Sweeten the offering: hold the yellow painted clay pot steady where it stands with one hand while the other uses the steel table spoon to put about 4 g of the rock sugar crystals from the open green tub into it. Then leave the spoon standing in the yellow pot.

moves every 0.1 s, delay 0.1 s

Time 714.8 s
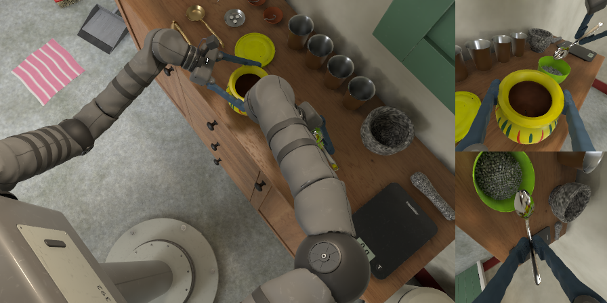C574 R564710314561577483573454551008e540628249 L521722363588542477475500403115e404720326

R498518501497499494500e492515512
R498523501496499492500
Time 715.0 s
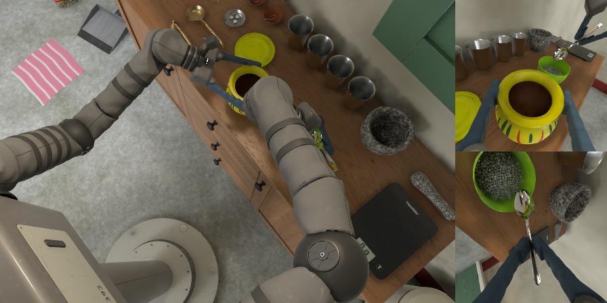C574 R564712314563576482571453552008e539630251 L521722363588542477475500403115e404720326

R498526502496499492500
R498524502497499493500
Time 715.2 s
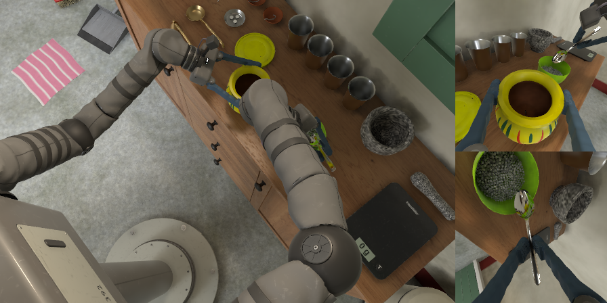C574 R564716314566572481569451553008e537633254 L521722363588542477475500403115e404720326

R498521502
R498517502
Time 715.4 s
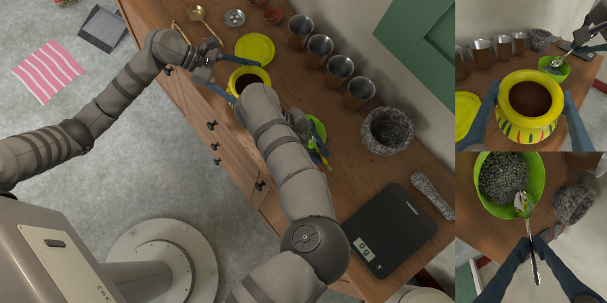C574 R563720314569569480567449555008e535636256 L521722363588542477475500403115e404720326

R495514503502500503500
R493510504504500506500
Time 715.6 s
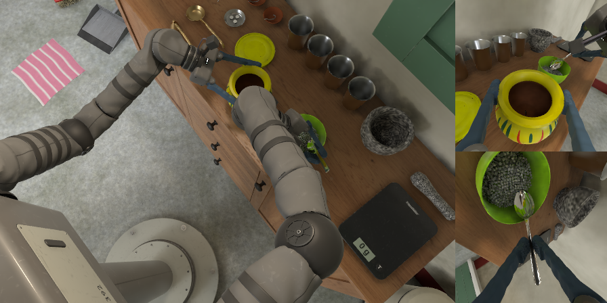C574 R563723314570569480566449555008e535638256 L521722363588542477475500403115e404720326

R492507505505500508500
R491506505506499509500
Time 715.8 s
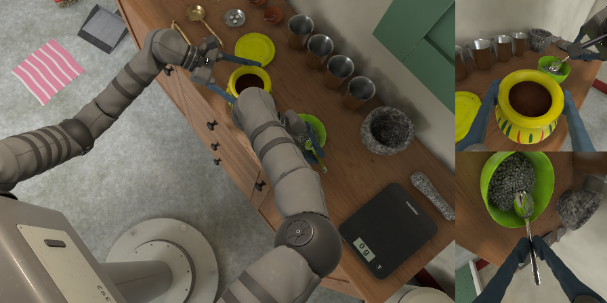C574 R562724315567572481568450553008e536639255 L521722363588542477475500403115e404720326

R489506506506500508500
R489505506506500508500
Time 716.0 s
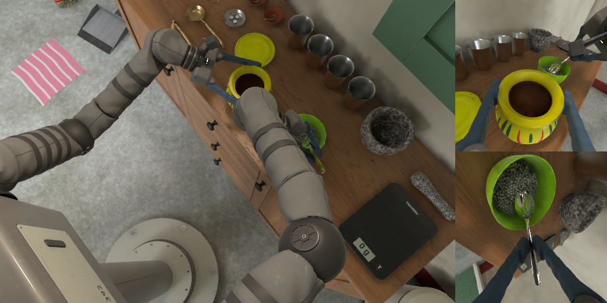C574 R560725316564576484571452552008e538639253 L521722363588542477475500403115e404720326

R489504506504500506500
R490503506503500505500
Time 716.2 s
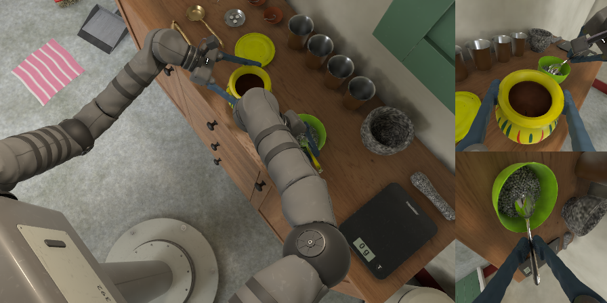C574 R558726317560579486573453550007e539640252 L521722363588542477475500403115e404720326

R490502506503500504500
R489502506503500504500
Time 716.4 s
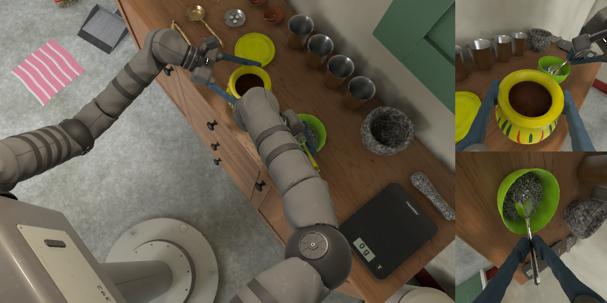C574 R557727318558580488574454550007e539640252 L521722363588542477475500403115e404720326

R489502506503500504500
R490502506503500504500
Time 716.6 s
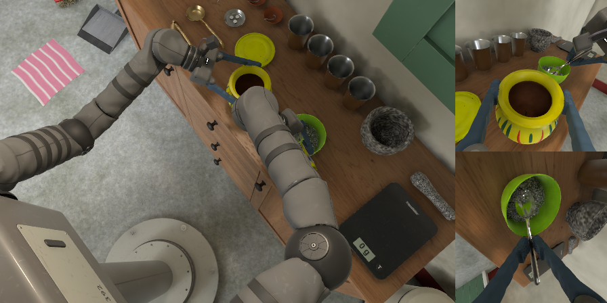C574 R555727319556582489575455549007e539641252 L521722363588542477475500403115e404720326

R494503504504500506500
R499503502506500509500
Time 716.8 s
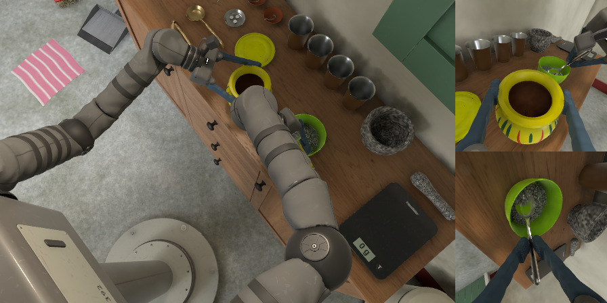C574 R553727320554583490576456548007e539641251 L521722363588542477475500403115e404720326

R503504499508500513500
R506504497510501517500
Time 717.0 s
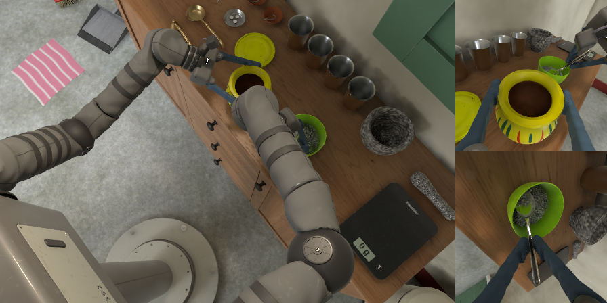C574 R553728320550586493578459547007e542642248 L521722363588542477475500403115e404720326

R507502496511501520500
R507501496512502522500
